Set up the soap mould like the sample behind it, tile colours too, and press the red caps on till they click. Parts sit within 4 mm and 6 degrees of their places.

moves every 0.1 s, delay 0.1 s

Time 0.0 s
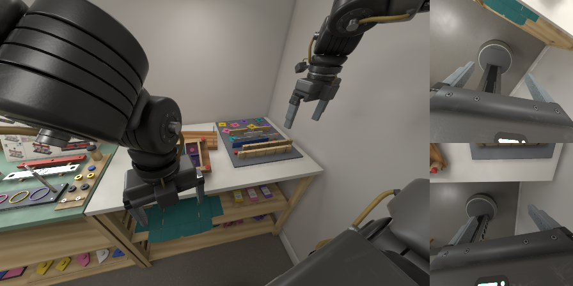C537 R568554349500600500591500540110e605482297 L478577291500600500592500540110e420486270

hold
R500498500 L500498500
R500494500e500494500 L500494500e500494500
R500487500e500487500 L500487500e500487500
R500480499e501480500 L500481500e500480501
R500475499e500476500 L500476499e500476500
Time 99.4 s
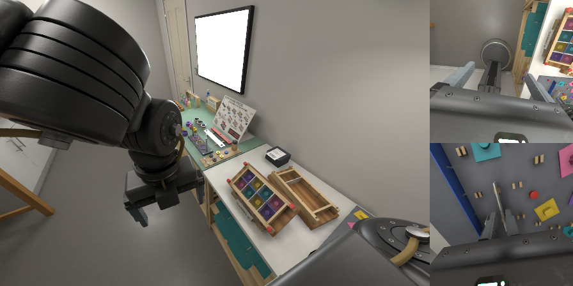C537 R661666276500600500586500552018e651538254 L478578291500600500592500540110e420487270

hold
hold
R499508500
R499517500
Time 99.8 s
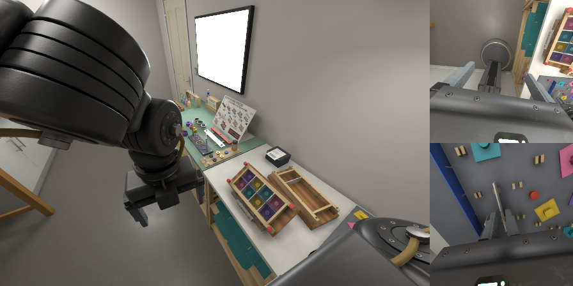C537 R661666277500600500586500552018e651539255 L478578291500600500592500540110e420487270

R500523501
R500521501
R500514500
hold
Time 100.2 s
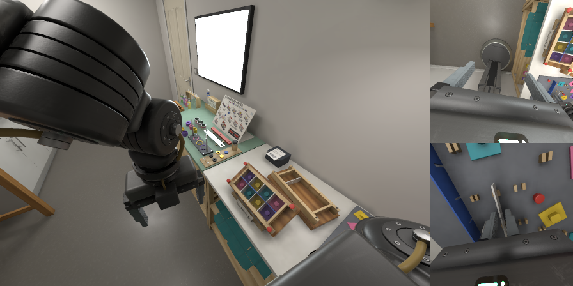C537 R661674277500600500586500552018e652545257 L478578291500600500592500540110e420487270

hold
R499499500500500500482
hold
hold
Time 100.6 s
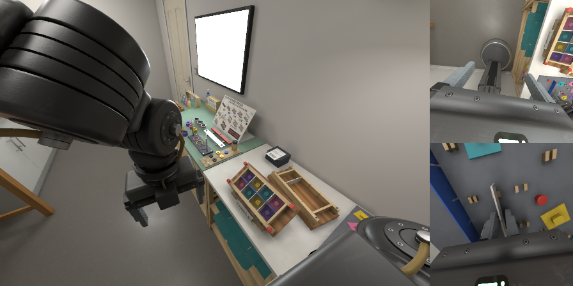C537 R661674277500600500586500552003e652545258 L478578291500600500592500540110e421487270

hold
hold
hold
R500490499
R499480502500499500500
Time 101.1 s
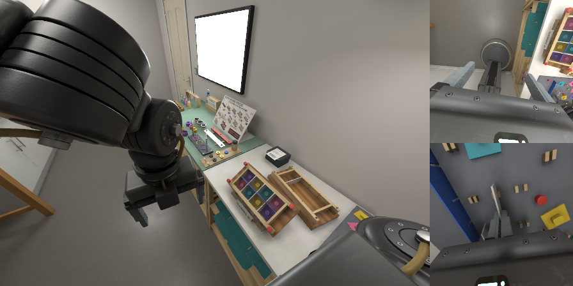C537 R661674277500600500586500552002e652545257 L478578291500600500592500540110e420487270

R494472512500493500500
R487470526500486500500
R480473538500481500500
R477478547500478500500
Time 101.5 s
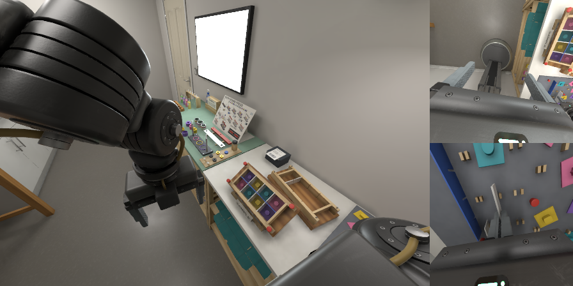C537 R658664283500600500579500561002e650536260 L478578291500600500592500540110e420487271

R475483552500478500500e498497525
R475486552500478500500e499503524
R474487552500478501500
R474488551500478500500
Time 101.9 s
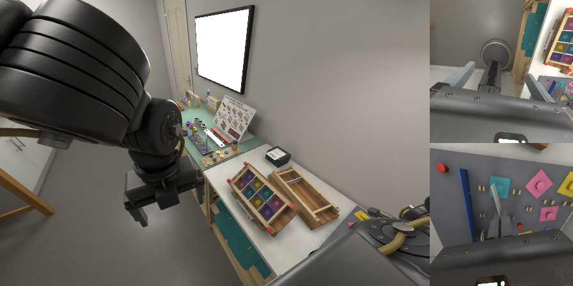C537 R648657304500600500555500583002e650535269 L478577291500600500592500540110e420487270

R474489552500478500500
R474491552500478500500
R474492553500478500500
R474494552500478500500
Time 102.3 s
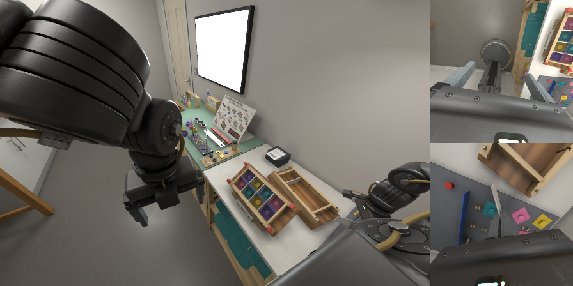C537 R639653322500600500532500595002e649540281 L478578291500600500592500540110e421487270

R474495552500478500500
R474496553500478500500
R474497553500479500500
R474498552500479500500
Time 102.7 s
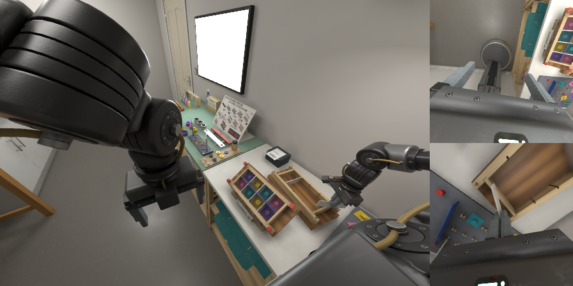C537 R629651342500600500503500600002e645550295 L478577291500600500592500540110e420487270

R474500552501478500500
R475503550501479499500
R480508540500482499500
R485512529500487499500
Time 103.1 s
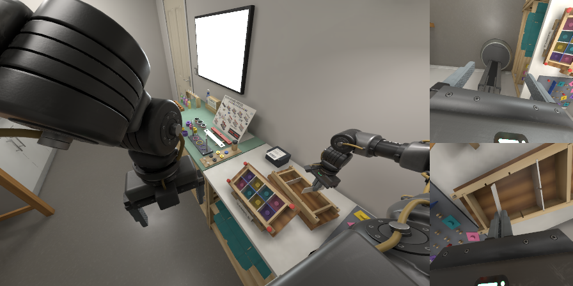C537 R620652361500600500475500597002e638562310 L478578291500600500592500540110e420487270

R492513515500492500500
R498511506
R501506500
hold
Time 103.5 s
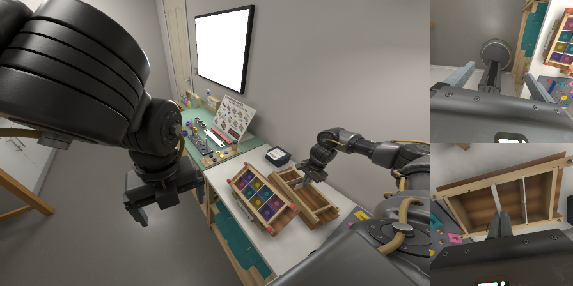C537 R617656367500600499466501594002e635566314 L478578291500600500592500540110e420487270

hold
hold
hold
R500501500
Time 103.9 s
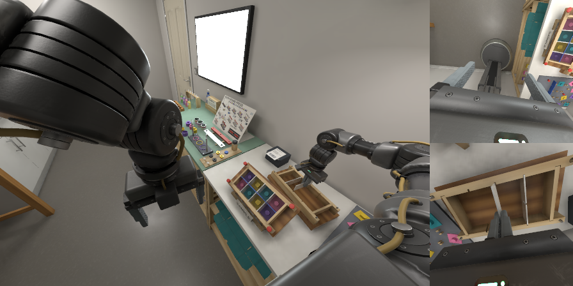C537 R617657367500600500466500594002e635566314 L478578291500600500592500540110e420487270

R500502500
R499504500
R499504500
R499504500
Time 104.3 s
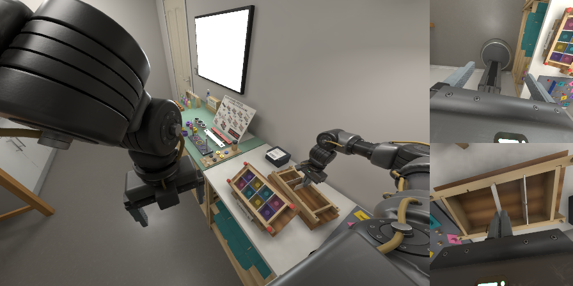C537 R617658367500600500466500594002e634567314 L478578291500600500592500540110e420487270

R500505500
R500506499
R500506499
R500505500
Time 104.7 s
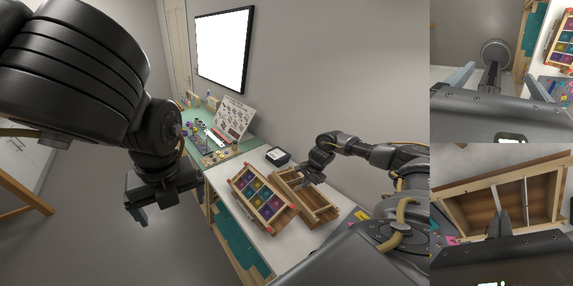C537 R617660367500600500466500594002e634567314 L478578291500600500592500540110e420487270

R500505500
R500506500
R499506500
R500506500
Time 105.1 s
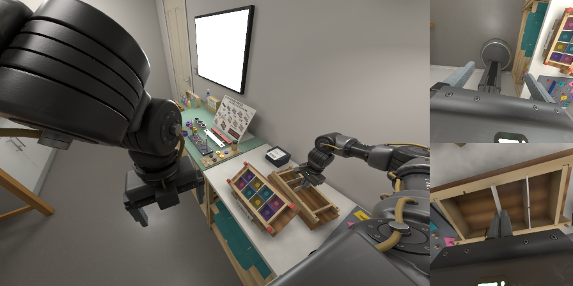C537 R617662367500600500466500594002e634569315 L478578291500600500592500540110e420487270

R500506500
R500506499
R499506500
R500505500
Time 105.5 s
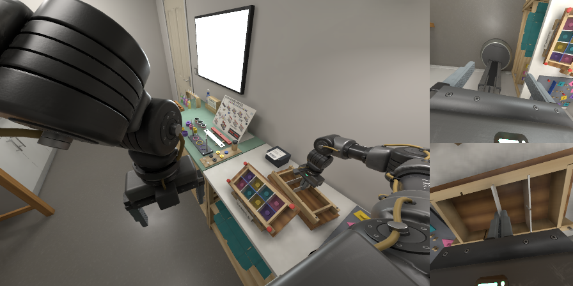C537 R617665367500600500466500594002e633570315 L478578291500600500592500540110e420487270

R500505500
R500506499
R499506499
R500506500
